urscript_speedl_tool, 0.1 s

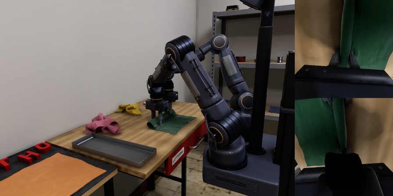R 108 381 1219, 0 100 0, -85 0 53, 14. L 40 406 1110, 0 100 0, 85 0 -53, 26. Base. Camera 1219, -1 24 97, 100 3 0

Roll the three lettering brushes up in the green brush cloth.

speedl(in_tool([0.000, 0.000, 0.000, 0.00, 0.00, 0.00]), a=5) # right
rq_move(228) # right
speedl(in_tool([0.000, 0.000, -0.020, 0.00, 0.00, 0.00]), a=5) # left
rq_move(195) # left
set_base([0.000, 0.000, 0.00])
